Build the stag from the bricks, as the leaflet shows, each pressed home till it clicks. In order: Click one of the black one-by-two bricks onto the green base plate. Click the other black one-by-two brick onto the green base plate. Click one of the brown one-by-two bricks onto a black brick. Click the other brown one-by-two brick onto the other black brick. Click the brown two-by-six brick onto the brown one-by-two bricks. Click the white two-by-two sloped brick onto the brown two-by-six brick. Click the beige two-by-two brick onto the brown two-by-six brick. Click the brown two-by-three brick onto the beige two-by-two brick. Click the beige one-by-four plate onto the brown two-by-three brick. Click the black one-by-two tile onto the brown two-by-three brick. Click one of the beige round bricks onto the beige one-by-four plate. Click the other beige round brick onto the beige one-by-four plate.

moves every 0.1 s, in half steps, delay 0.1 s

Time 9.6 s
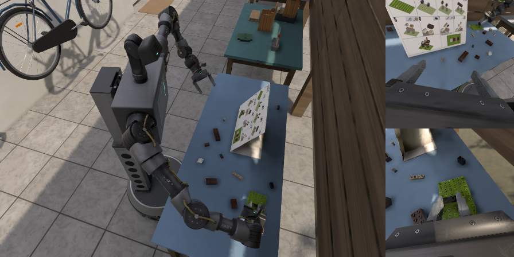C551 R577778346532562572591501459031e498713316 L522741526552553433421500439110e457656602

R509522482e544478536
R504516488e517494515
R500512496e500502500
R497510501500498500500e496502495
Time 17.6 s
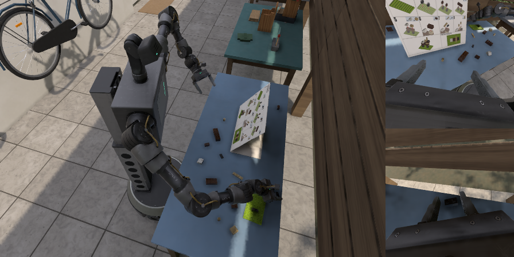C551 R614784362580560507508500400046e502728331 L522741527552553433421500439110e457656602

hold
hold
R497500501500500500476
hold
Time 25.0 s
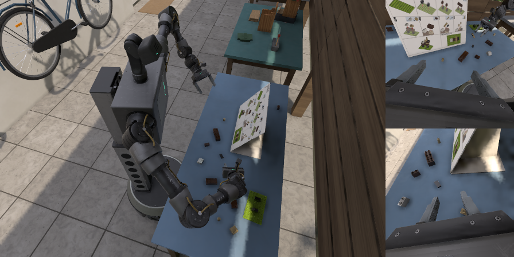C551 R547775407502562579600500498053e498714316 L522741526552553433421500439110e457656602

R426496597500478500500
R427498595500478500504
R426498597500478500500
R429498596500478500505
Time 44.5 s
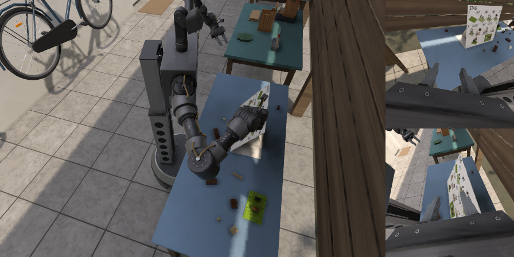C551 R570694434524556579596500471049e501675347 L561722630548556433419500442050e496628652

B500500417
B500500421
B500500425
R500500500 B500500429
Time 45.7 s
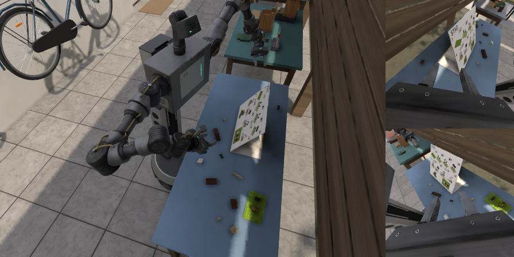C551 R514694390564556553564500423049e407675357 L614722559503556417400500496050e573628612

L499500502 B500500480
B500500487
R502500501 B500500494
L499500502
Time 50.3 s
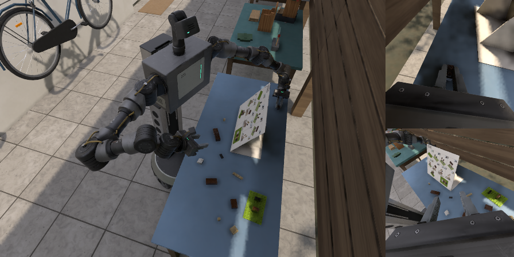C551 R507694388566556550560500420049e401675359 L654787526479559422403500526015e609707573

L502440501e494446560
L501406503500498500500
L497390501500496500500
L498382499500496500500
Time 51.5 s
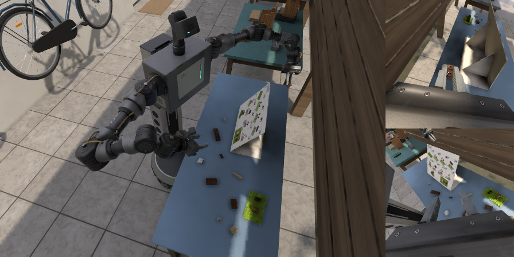C551 R508694388566556550560500420049e401675359 L654727524486559420402500518015e602677600

L477410435500476500500
L471420420498470499500
L468428412498468499500
L467434407497466501500
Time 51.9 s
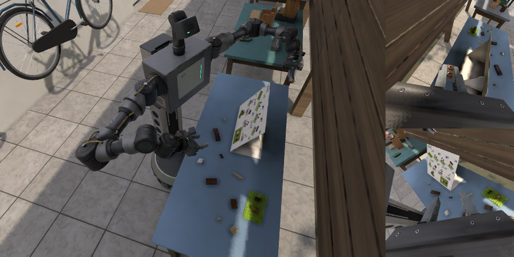C551 R507694388566556550560500420049e401675359 L650713513498559419400500502015e598675604

L469434408497466501500
L469438408499466502500
L468438409500468500500
L467440411500468500500
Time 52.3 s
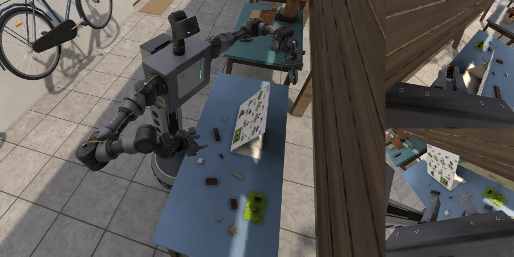C551 R508694388566556550560500420049e401675359 L643699493518559421403500477015e601673600

L470448417498470499500
L476474436500476500500
L485502459500484500500
L494510481
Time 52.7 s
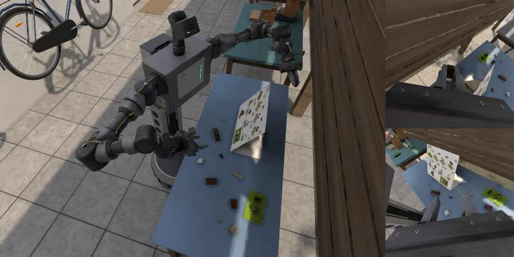C551 R507694388566556550560500420049e401675359 L638693480530559425407500463015e607672591

L498508495
hold
L498500499
hold
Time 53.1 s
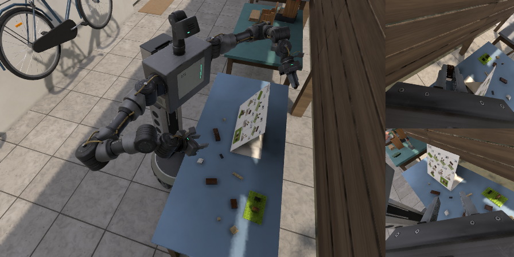C551 R508694388566556550560500420049e401675359 L638694479532558425408500461015e609672589

L500500500 B500500497
B500500491
B500500483
B500500473
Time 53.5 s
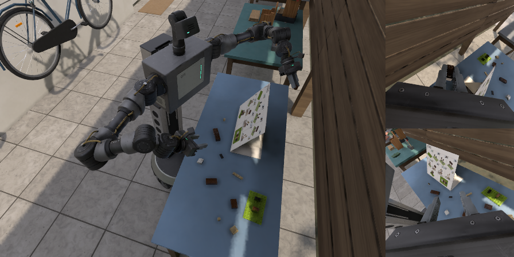C551 R505694388567556548558500419049e397675361 L637694475530558424407500463015e610672585

L497498496 B500500464
B500500455
R496500498 B500500449
L498500499 B500500441
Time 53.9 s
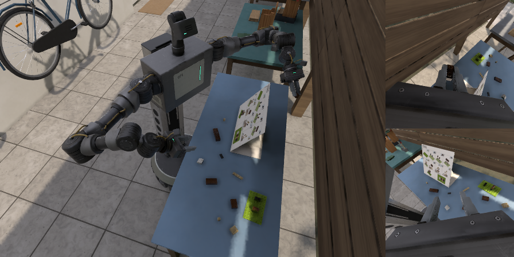C551 R492694384572556541549500413049e385675367 L633694458522558422404500473015e617672573

B500500435
L498500499 B500500429
R498500499 L499500497 B500500425
B500500419
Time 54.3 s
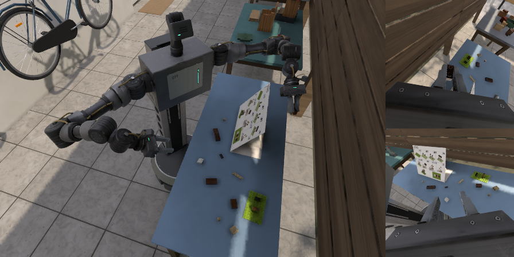C551 R468694382578556526532500405049e361675385 L621694427507558419400500492015e626672545

B500500416
R497500501 B500500415
B500500415
B500500414
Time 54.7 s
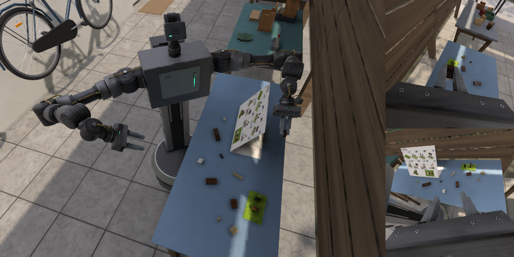C551 R438694386582556507508500400049e335675414 L597695393487559420401500516015e631672506

B500500416
B500500419
B500500422
B500500426
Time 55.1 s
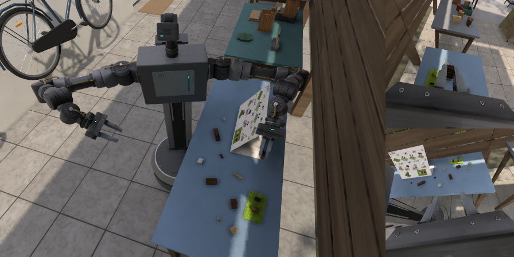C551 R407694398581556485481500402049e314675458 L562694363466559426409500542015e624672458

B500500431
B500500437
B500500444
R503500499 B500500451
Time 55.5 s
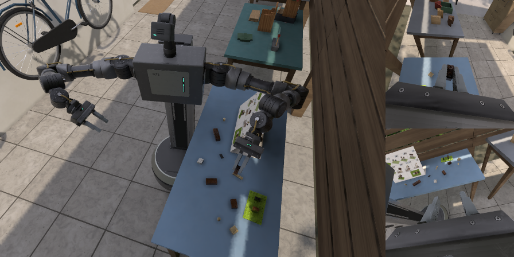C551 R388694412577556470463500407049e308675488 L534694348453558434418500558015e612672430

L504500502 B500500461
B500500469
R503498499 B500500478
B500500487
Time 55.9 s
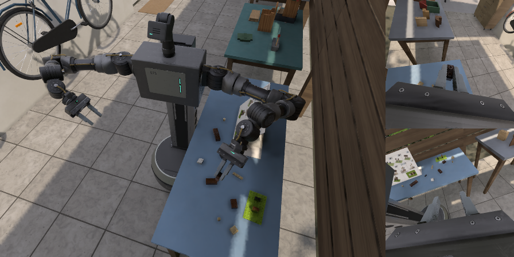C551 R380694419574556463455500411049e307675501 L519694343447558438424500565015e606672419

R504498497 L504500502
R503500499 B500500498
B500500498
L500498500 B500500496
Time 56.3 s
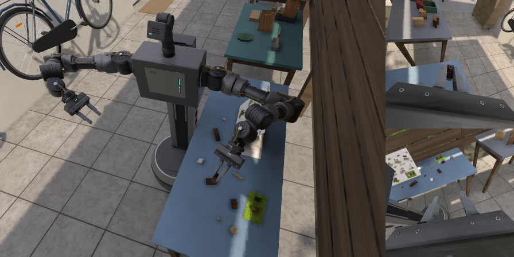C551 R379694421573556462454500411049e307675504 L517695342446558439425500566015e604672416

B500500494
B500500492
B500500491
B500500490
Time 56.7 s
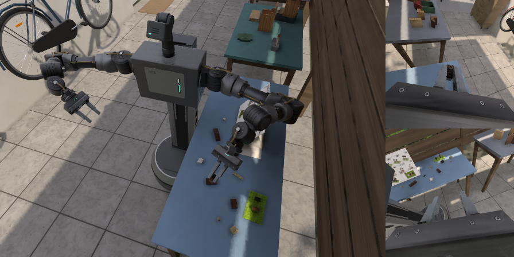C551 R377694423572556460452500412049e307675508 L513694341445558440427500568015e601672413

B500500489
L500500500 B500500487
B500500486
B500500485
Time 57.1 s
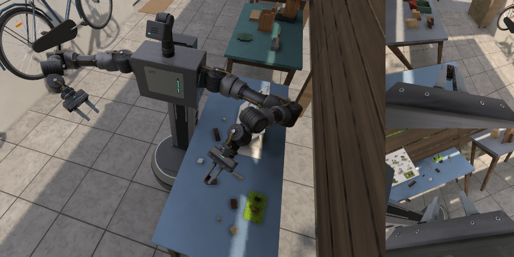C551 R374694426571556457449500414049e307675514 L508694340443558442429500570015e598672408

B500500484
B500500483
B500500483
B500500483
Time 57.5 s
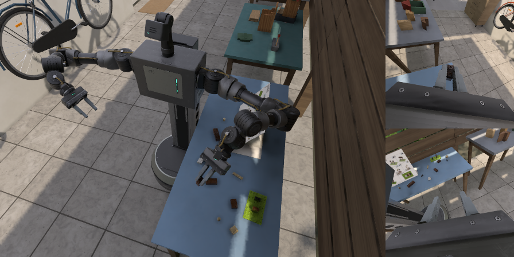C551 R371694430569556455445500416049e307675520 L501694338440558445432500573015e594672404

B500500482
B500500481
B500500481
B500500482
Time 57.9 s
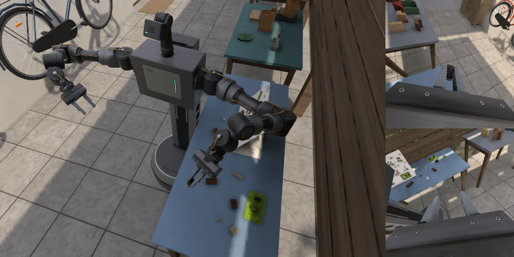C551 R367694436566556450440500420049e309675530 L490694337437558449437500577015e587672396

B500500482
B500500482
B500500482
B500500483
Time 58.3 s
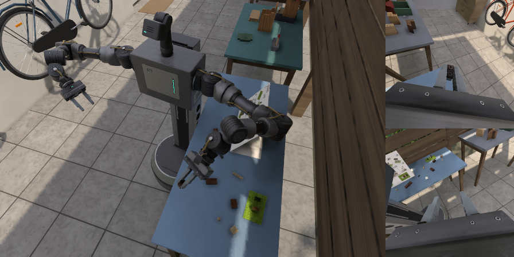C551 R363694442564556447436500423049e310675539 L482694336435558452441500580015e581672390

B500500484
B500500485
B500500486
B500500487
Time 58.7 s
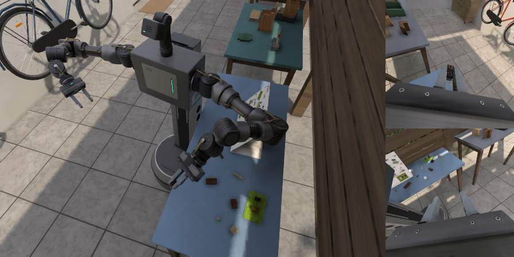C551 R360694446561556444433500426049e312675546 L474694336433558455444500583015e576672385

B500500488
B500500489
B500500491
B500500492
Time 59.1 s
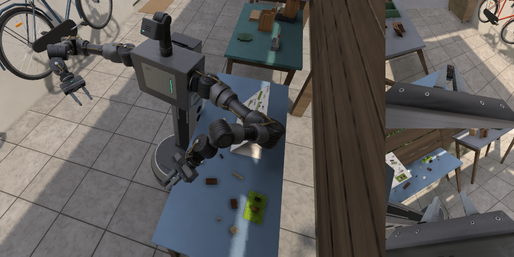C551 R359694450560556443431500428049e313675550 L469694335431558457447500585015e573672382

B500500494
B500500495
hold
B500500498
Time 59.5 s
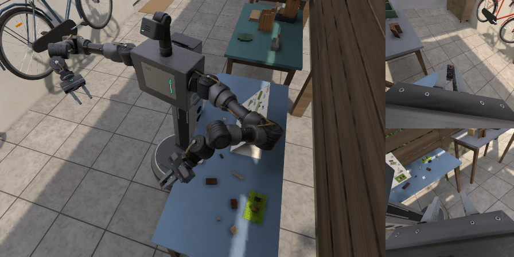C551 R358694451559556442429500429049e314675553 L466694335431558458448500585015e571672380

hold
hold
hold
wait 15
B501500500
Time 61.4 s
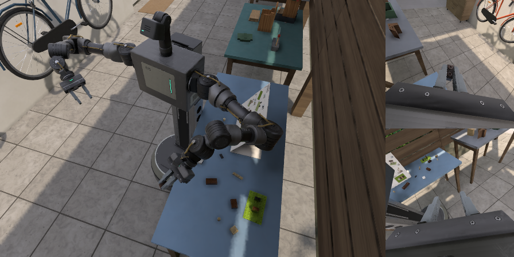C551 R358694452558556441429500429049e314675553 L466694335430558458448500586015e570672380

B508500501
B519500501
B531500502
B541500503
